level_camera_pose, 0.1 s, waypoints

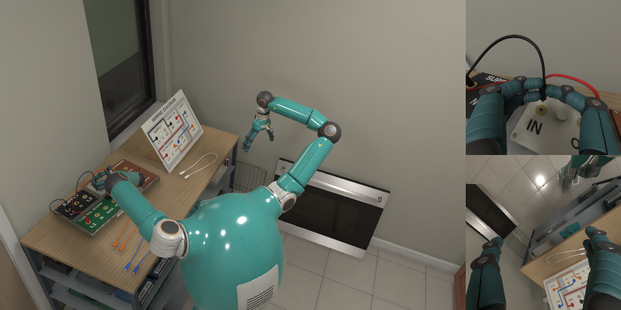R 189 1057 1351, 0 100 0, -85 0 -53, 126, tips 0 -75 146, 12 74 147, -12 74 147. L -586 1294 1307, -95 25 21, 22 1 98, 4, tips 0 11 130, 12 -9 130, -12 -11 131. Base. Camera 1386, 4 64 76, 100 -7 0
R547764588500600500415500447126t500500500i500500500m500500500 L353824577405525521522501598004t500500500i500500500m500500500 B500500500

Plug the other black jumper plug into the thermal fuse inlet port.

L354828576405523521522502597000t500486491i500510495m500513493 B500500499
